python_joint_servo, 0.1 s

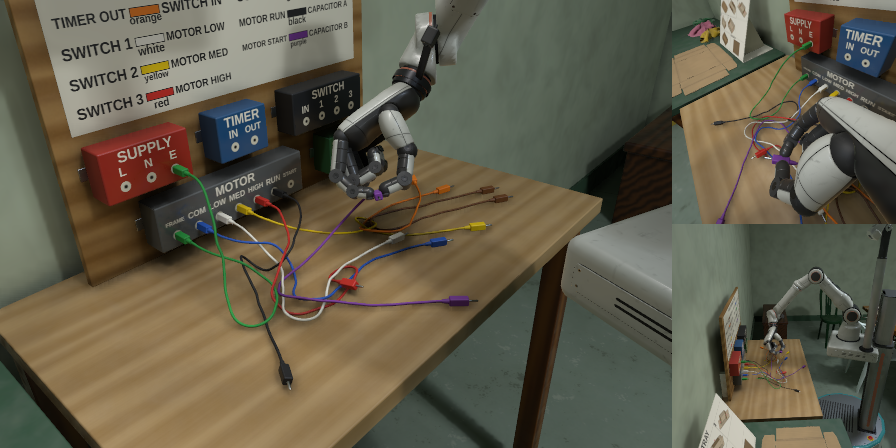R joints -7 40 101 32 72 -91, 492 243 110, -63 19 -75, 49 85 -19, 0, tips 25 52 154, 28 79 157, 9 64 89, -14 61 79, -31 59 72. Torso joints 576. Base. Camera -189 637 497, 79 -37 -48, -44 -90 -4
arm.servo_j([-0.127, 0.689, 1.771, 0.551, 1.263, -1.586])
arm.gripper.move(0.000)
arm.move_thumb(0.025, 0.052, 0.154)
arm.move_index(0.028, 0.079, 0.157)
arm.move_middle(0.009, 0.064, 0.089)
arm.move_ring(-0.014, 0.061, 0.079)
arm.move_little(-0.031, 0.059, 0.072)
torso.move(0.576)
base.move(0.000, 0.000, 0.000)

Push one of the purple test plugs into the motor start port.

arm.servo_j([-0.114, 0.655, 1.825, 0.660, 1.150, -1.490])
arm.move_thumb(0.028, 0.071, 0.144)
arm.move_index(0.030, 0.060, 0.145)
arm.move_middle(0.009, 0.065, 0.088)
arm.move_ring(-0.014, 0.062, 0.079)
